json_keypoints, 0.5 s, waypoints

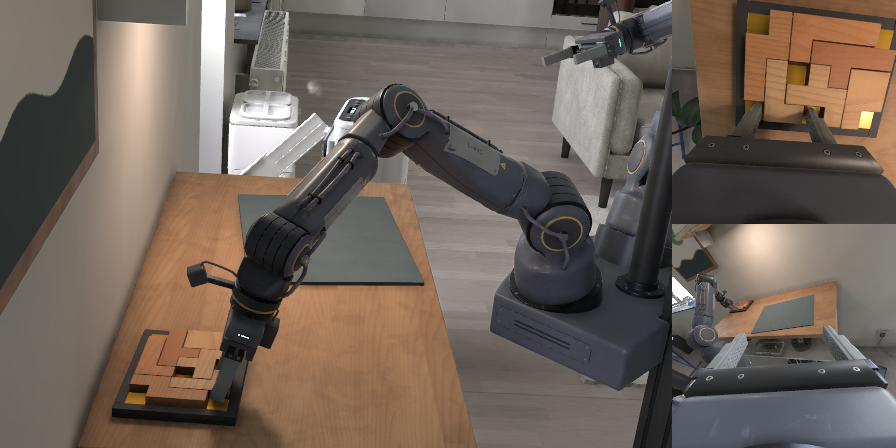R 366 -287 1132, 35 90 -28, 86 -42 -28, 110. L 206 789 840, 23 21 -95, 68 -73 0, 63. Base. Camera -722 1600 1597, 62 -69 -38, -72 -69 7
{"right": {"points": [324.3, -394.8, 1165.2, 310.3, -259.9, 1150.2, 422.5, -314.9, 1114.3]}, "left": {"points": [178.6, 763.8, 954.6, 234.0, 758.3, 840.4, 177.4, 819.5, 840.4]}, "base": [0.0, 0.0, 0.000]}

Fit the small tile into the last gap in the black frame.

{"right": {"points": [324.3, -394.9, 1165.2, 310.2, -260.0, 1150.2, 422.5, -314.9, 1114.4]}, "left": {"points": [174.8, 758.8, 994.0, 229.1, 754.6, 879.8, 174.6, 813.5, 879.9]}}
